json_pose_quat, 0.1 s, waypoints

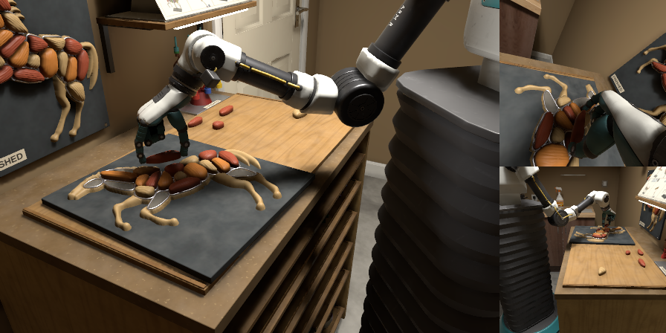R 550 -268 92, 0 1 -100, 99 16 0, 46, tips 15 5 124, 15 88 125, 6 44 65, -10 42 57, -22 41 52. Base. Camera 526 513 471, -17 -86 -47, -98 20 -1
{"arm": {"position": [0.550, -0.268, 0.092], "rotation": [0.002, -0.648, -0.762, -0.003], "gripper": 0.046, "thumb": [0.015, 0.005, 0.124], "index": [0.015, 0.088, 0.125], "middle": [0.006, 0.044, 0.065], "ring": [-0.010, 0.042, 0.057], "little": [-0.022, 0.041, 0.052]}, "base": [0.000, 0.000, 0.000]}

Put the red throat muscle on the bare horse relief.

{"arm": {"position": [0.598, -0.264, 0.089], "rotation": [0.000, -0.795, -0.606, 0.000], "gripper": 0.032, "thumb": [0.015, 0.012, 0.124], "index": [0.015, 0.082, 0.126], "ring": [-0.011, 0.043, 0.057], "little": [-0.021, 0.040, 0.052]}}
